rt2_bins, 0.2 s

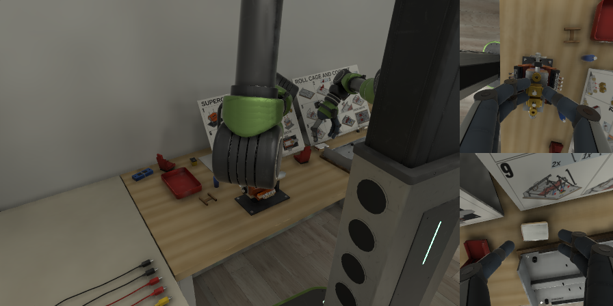R 467 -300 845, 0 1 -100, -1 -100 -1, 65, tips 0 -42 145, 12 40 146, -12 40 146. L 290 127 948, -4 12 -99, 99 12 -2, 17, tips 0 17 144, 12 -17 146, -12 -17 146. Base. Camera -402 515 1421, 79 -35 -50, -42 -91 -3

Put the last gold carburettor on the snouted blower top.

0 128 128 128 128 128 128 123 128 128 128 128 128 128 128 128 128 128 127 127 128 128 128 250 128 128 128 128 128 128 128 128 128 128 128 128
